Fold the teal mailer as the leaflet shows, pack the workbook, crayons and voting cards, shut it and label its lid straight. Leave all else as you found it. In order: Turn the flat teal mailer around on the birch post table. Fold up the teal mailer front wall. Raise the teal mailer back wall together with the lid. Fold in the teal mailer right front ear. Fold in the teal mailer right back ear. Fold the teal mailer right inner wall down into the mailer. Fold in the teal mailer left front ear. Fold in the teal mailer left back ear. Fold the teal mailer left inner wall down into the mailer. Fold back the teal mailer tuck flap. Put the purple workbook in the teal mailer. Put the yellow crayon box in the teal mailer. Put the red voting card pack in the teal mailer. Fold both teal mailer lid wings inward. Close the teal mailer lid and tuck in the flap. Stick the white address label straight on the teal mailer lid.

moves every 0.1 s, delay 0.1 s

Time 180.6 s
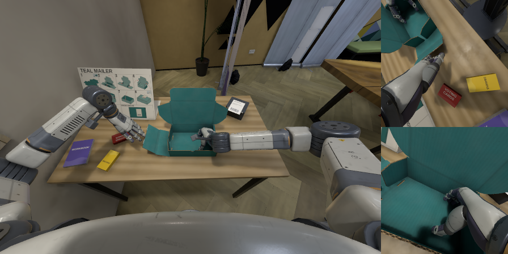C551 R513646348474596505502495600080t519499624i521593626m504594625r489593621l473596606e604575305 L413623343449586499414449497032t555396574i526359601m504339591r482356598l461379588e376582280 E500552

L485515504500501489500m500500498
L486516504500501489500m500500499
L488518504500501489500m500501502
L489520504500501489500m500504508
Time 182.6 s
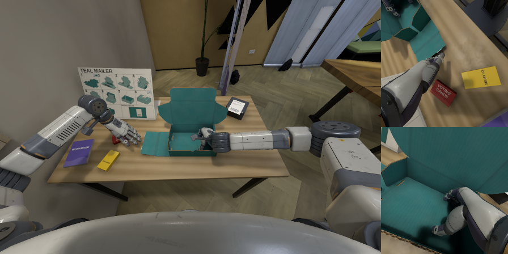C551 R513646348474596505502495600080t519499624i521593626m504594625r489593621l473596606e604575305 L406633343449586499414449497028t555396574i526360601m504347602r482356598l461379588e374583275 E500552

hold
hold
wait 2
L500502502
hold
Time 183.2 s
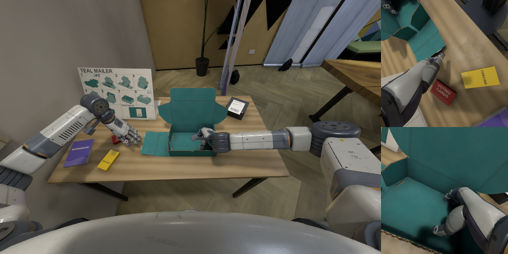C551 R513646348474596505502495600080t519499624i521593626m504594625r489593621l473596607e604575305 L406632343449586499414449497028t555396574i526360601m504347602r482356598l461379588e374583276 E500552

hold
hold
L503511503
L504520503
L505520503
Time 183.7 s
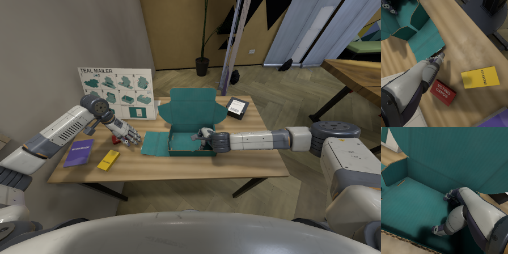C551 R513646348474596505502495600080t519499624i521593626m504594625r489593621l473596606e604575305 L406634343449586499414449497028t555396574i526360601m504347602r482356598l461379588e374584275 E500552

L506514503
L510508503
L514504503
L514503502
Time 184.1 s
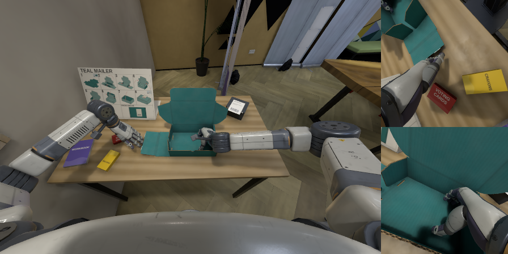C551 R513646348474596505502495600080t519499624i521593626m504594625r489593621l473596606e604575305 L409639343449586499414449497028t555396574i526360601m504347603r482356598l461379588e376587276 E500552

L514503502
Lm499497496
L509504502m499493492r500498498
L508501502r500497497
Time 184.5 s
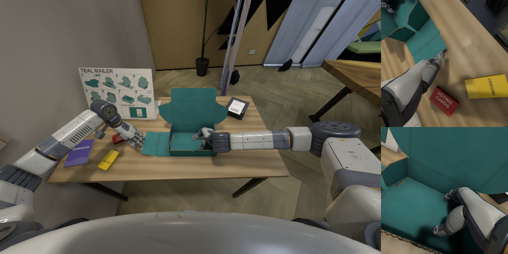C551 R514646348474596505502496600080t519499624i521593626m504594625r489593621l473596606e604575306 L412639344450586499414450496025t555396574i526360601m505353609r482358600l461379588e377587277 E500552

L507498502i501497495m499491490r500496496
L508495503m500490489r500496495
L508492503m500489488
L508490503i500501500m499489487
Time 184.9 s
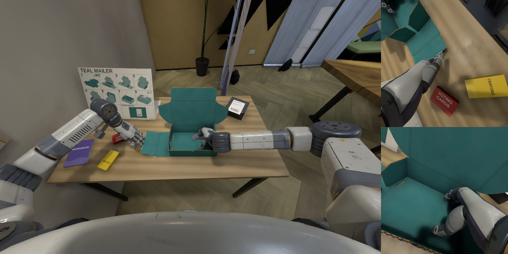C551 R514646348474596505502496600080t519499624i521593626m504594624r489593621l473596606e604575305 L412637343449586499414449496025t555396574i527359600m504353609r482357600l461379588e377587277 E500552

L508490503i500497496m499489487r501496496
L508489503m500490487
L507488502m500492489l500501500
L508488503i500497496m500494491r500501501
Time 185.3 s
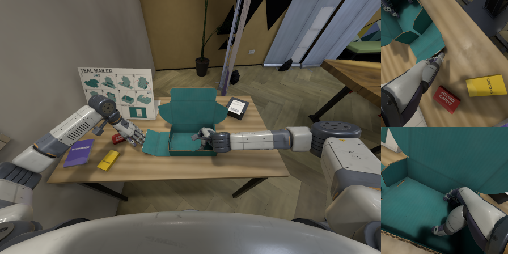C551 R514646348474596505502496600080t519499624i521593626m504594624r489593621l473596606e604575305 L414632343449586499414449497029t555396574i526359601m504345600r483352595l461379588e377585278 E500552

L509488503i500501500r500502502
L510489503i500497496r499502502l499496495
L509491503m500496494
L506492502
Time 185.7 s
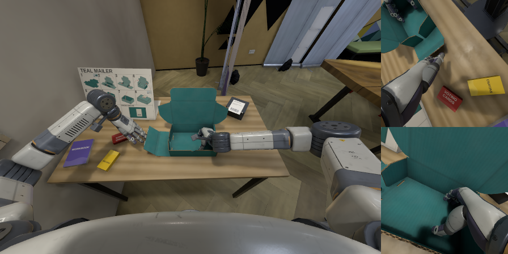C551 R514646348474596505502496600080t519499624i521593626m504594625r489593621l473596606e604575305 L416627343449586499414449497029t555396574i526361602m504343597r483355597l461381590e377585280 E500552

L503492503
L496494503i500501500m500499498
L490497503i501497497m500499500
L486504503500501496500m500500501
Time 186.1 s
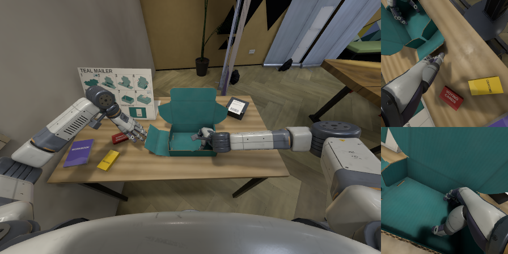C551 R514646348474596505502496600080t519499624i521593626m504594624r489593621l473596606e604575305 L416623343449586499414449497031t555396574i526360601m504341594r482355597l461379588e377583281 E500552

L486511503500501492500m500501502
L485515504500501490500i500500499m500503504
L486516504500501489500i500500499m500505506
L488518504500501489500i500500499
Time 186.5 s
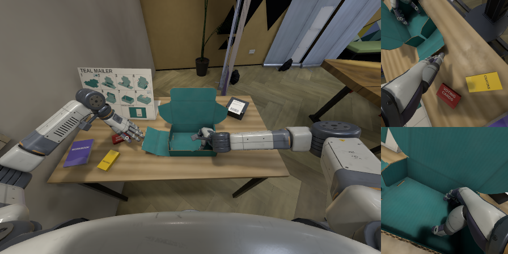C551 R514646348474596505502496600080t519499624i521593626m504594625r489593621l473596606e604575305 L410627343457590500410457498031t555396574i527358599m504343597r482355597l461379588e374582276 E500552

L489521504500501489500i500497496
L489522504500501489500
L489521503500501489500
L494513503500501493500
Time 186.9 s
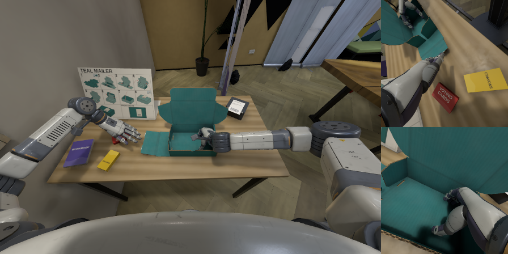C551 R514646348474596505502496600080t519499624i521593626m504594625r489593621l473596606e604575305 L405636344475597501403475499028t555396574i526360601m504346601r482355597l461379588e372584270 E500552

L498506503
hold
hold
L501509503499500497500
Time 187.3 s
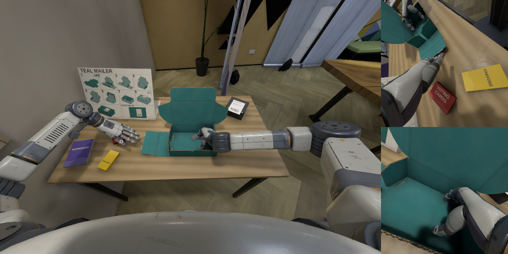C551 R514646348474596505502496600080t519499624i521593626m504594625r489593621l473596606e604575305 L404638344479598501402479500028t555396574i526360601m504346601r482355597l461379588e372585270 E500552

L500517503499500492500
L499525503499500489500
L500530502500500486500
L503532502500500485500
